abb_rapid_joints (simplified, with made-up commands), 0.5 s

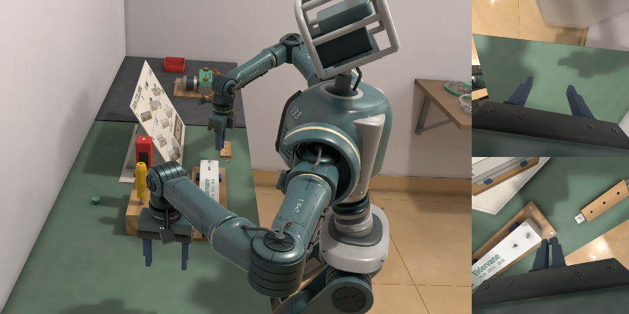R joints 106 60 -117 121 -90 75 -113, 381 -254 101, 0 -1 -100, -13 -99 1, 8. L joints 90 89 -90 127 -90 90 -42, 320 370 140, -2 0 -100, 98 17 -2, 66. Torso joints 374. Base. Camera 23 1139 862, 19 -85 -49, -96 -25 8
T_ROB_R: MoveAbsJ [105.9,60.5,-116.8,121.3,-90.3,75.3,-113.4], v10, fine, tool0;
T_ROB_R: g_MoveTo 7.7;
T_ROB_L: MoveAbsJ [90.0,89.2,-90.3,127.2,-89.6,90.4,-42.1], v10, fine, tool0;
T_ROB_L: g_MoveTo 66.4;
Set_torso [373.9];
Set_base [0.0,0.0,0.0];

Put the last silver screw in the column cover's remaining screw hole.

T_ROB_R: MoveAbsJ [102.4,37.8,-111.8,121.6,-88.9,73.1,-101.3], v300, fine, tool0;
T_ROB_R: g_MoveTo 0.0;
T_ROB_L: MoveAbsJ [90.0,89.3,-90.4,127.2,-89.6,90.4,-42.1], v10, fine, tool0;
Set_base [-0.1,-0.3,0.0];
